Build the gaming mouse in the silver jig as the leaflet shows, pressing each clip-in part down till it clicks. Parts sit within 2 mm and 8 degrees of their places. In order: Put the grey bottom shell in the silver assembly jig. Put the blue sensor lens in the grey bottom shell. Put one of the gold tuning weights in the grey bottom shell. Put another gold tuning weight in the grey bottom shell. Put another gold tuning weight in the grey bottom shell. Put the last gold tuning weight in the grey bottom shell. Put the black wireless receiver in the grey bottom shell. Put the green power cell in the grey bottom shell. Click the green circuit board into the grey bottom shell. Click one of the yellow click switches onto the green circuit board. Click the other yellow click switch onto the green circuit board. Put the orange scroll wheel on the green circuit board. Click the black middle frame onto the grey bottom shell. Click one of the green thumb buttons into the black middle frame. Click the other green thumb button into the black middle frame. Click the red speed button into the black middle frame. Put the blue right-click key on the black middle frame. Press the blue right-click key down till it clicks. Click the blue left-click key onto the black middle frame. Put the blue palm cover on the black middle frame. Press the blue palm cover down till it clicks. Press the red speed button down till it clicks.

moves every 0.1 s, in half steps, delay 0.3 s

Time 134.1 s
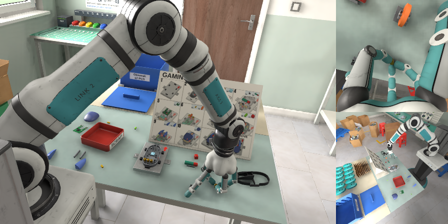C530 R552664411500600499571500430008t500488633i612464629m507510633r493510633l389465631e492527377

Rt500511489i495501504m493491490r507491490l504501503
Rt500512489i494502505m493491490r507490490l506502505
Ri494502505l505501504
Rt500511491i494502505l503501502
Ri494502504l502500501
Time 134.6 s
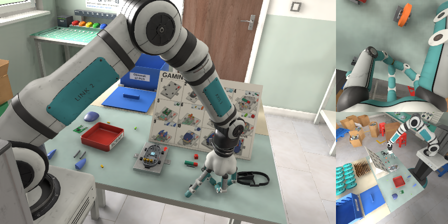C530 R552664411500600499571500430005t500490632i609464632m507508632r493509632l394466636e492527377

Ri494502504
R498494498i494502504
R500488498i493502504m492491491r508491491l499500499
R498484498i493502504
R498484498i494502504
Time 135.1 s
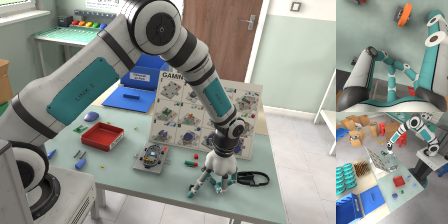C530 R552664411500600499571500430005t500490632i601467638m507508632r493509632l402468641e491526377

R494470501500504500500
R488444503500508500500i495502503
R461438514500516500500
R418456530500528500500
R391478542500536500500
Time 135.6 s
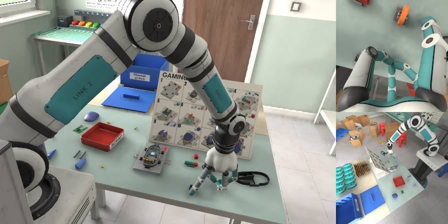C530 R551658411500600499570500428005t500490632i593470644m507508632r493509632l405469643e488522375

R382490547500542500500
R382496549500544500500
R382500549500542500500
R390502546502538502500
R399506541502532502500
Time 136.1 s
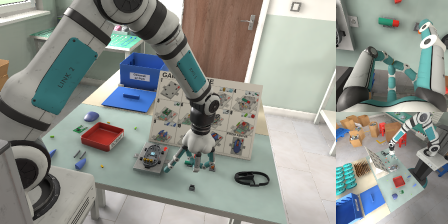C530 R526650421501600499544499410005t500490632i589471645m507508632r493509632l405469643e471511378

R421516531500524502500
R451526518500514502500
R477524508
R492512503
hold
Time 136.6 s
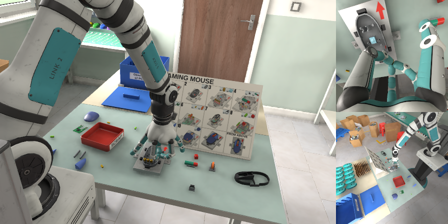C530 R499653432500600499515499401005t500490632i589471645m507508632r493509632l405469643e462510384

hold
Rm491492491r509491491
hold
hold
hold
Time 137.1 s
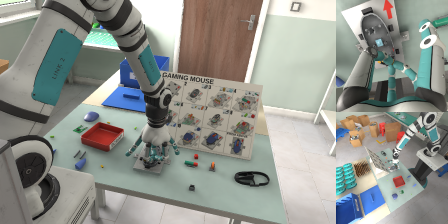C530 R498656433500600500514500401005t500490632i589471645m507508632r493509632l405469643e462511385

hold
hold
R502500498
hold
hold
R500498498
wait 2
R500504498
R500508498
R500510498
R500510498
R500508498
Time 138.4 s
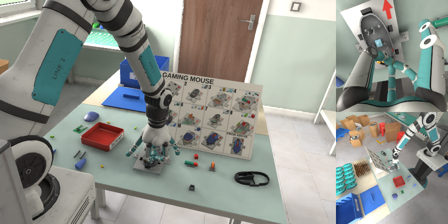C530 R498657433500600500514500401005t500490632i589471645m507508632r493509632l405469643e463511385

R500506498
R500504498
R500504498
hold
hold
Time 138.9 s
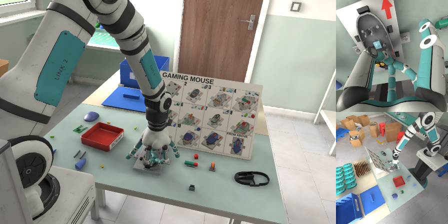C530 R498659433500600500514500401005t500490632i589471645m507508632r493509632l405469643e464513387

hold
Rt500506496m495496496r505496496l497499498
Rt500500499m500499500r500499500l499500500
Rt500499500m500501500r500501500
Rm501501500r499501500
Rt500499499
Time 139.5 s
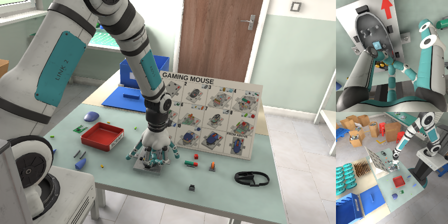C530 R498660433500600500514500401005t500490632i589471645m507508632r493509632l406469644e464513387

Rt500499499i502499499m501501499r499501499
Rt500496499i504499498m502503499r498503499l497499498
Rt500496500
Rt500497501i512496493m501503501l491497494
Ri514495491r499501501l489496491
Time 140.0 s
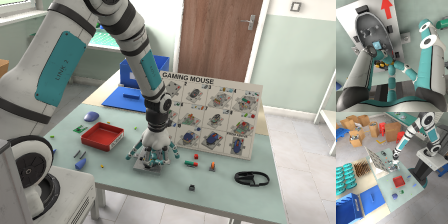C530 R498660433500600500514500401010t500487631i591471645m508510632r492511632l404469643e464513387

R500490498i514495490l489496491
R500474498i511496491l492497493
R500464498i508497493l494498494
R500464498l496499496
R500474498i503499497
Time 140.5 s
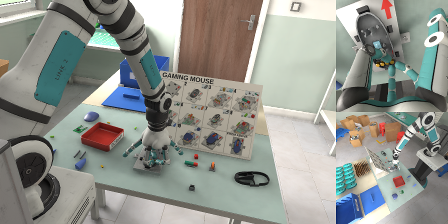C530 R498657433500600500514500401016t500484632i607465634m509513633r490513633l392465633e463511386

R500486500
hold
hold
hold
hold
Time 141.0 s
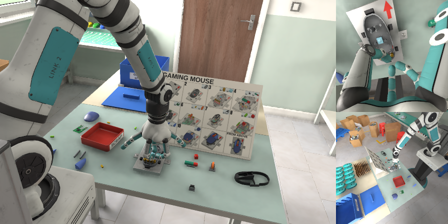C530 R498652433500600500514500401016t500484632i612463629m509513633r490513633l388464629e461509383

R517490484500492498500t500496500m502503500r498503500
R535484469500480498500
R550486457502458498500t500497500
R560492450502438496500
R560496450502430496500
R554498453504428496500
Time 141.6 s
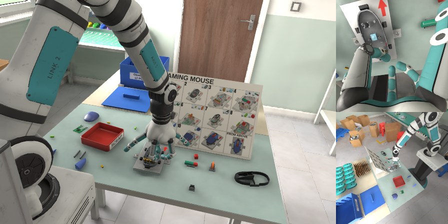C530 R505650428501600500532500405023t500481632i612463629m511515633r488516633l388464629e463508379

R552500455504428496500
R554500455504430496500
R558504453504430496500
R556510453504436498500
R543520464502456498500
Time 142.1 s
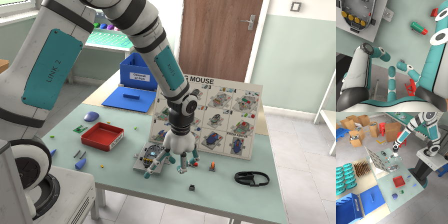C530 R521649415503600505584500446023t500480632i612463629m511516633r488516633l388464629e469508372

R526526478502476498500
R509518489
R502504496500498498500
hold
R498498498500500500500
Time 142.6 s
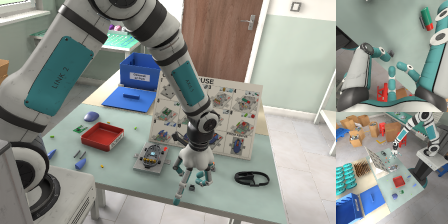C530 R531655407502600509598500479023t500480632i612463629m511516633r488516633l388464629e477511370

hold
hold
hold
R498518502500504500500
R498538502500506500500
R498536502500504500500
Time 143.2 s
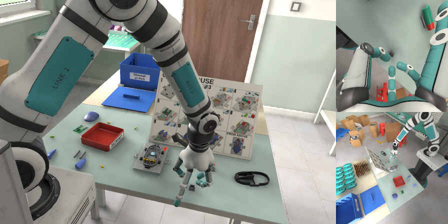C530 R531655407502600508598500480023t500480632i612463629m511516633r488516633l388464629e477511370

R498526500
R500512498
hold
R498498498
hold
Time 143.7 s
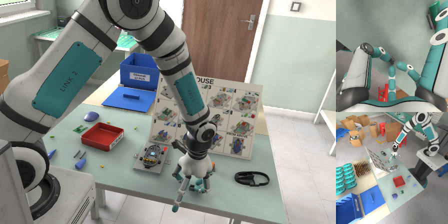C530 R531663408502600508597500477023t500480632i612463629m511516633r488516633l388464629e481515373

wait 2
Rt500503500m498497500r502497500
Rt500505500m497496500r503496500
Rm497496500r503496500
Rt500505500m497496500r503496500
Rt500505500m497496500r503496500
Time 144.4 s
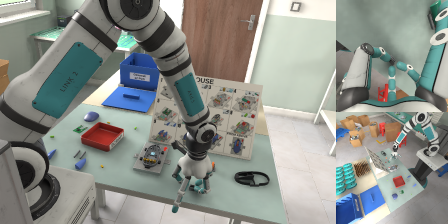C530 R531663408502600508597500477019t500483632i612463629m510514633r489514633l388464629e481515373

Rt500505500m497496500r503496500
Rt500501498m499498498r501498498
Rt500504495i499501502m497496495r503496495l501500502
Rt500508493i496501504m495493493r505494493l504501503
Ri494502505r505494494l506502505
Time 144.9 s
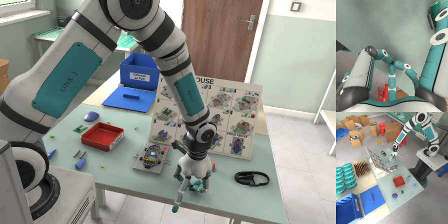C530 R531662408502600508597500477010t500488633i612463629m508510634r492511634l388464629e481515373

Ri494502505r506493494l506502505
Rt500508494i494502505l506502505
Ri494502505l506502505
Ri494502504l506502504
Ri494502504l506502504
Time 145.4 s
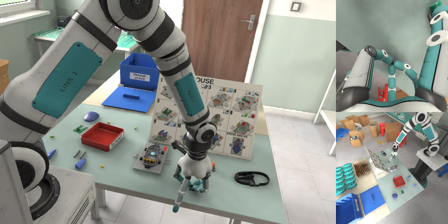C530 R531663408502600508597500477009t500488632i606465635m507510632r492510633l394466635e481515373

R500496498i494502504l507502504
R500488498i493502504l507502504
R500484498i493502504l507502504
R498482498i494502503l506502503
R492470503i495502503l505502503
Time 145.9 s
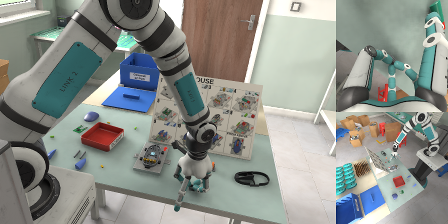C530 R531662408502600508597500477009t500488632i597468641m507510632r492510633l404469641e481515373

R483450510
R456446526
R422462547500498500500
R401480561
R393492564500498500500
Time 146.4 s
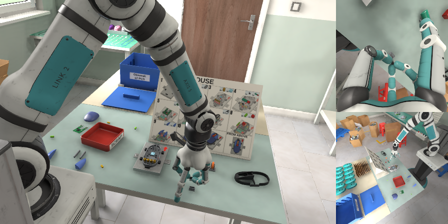C530 R526652411502600508597500477009t500488632i590471645m507510632r492510633l410471645e473509370

R399500561
R409508555502498502500
R429518541
R458528524500498502500
R481526512
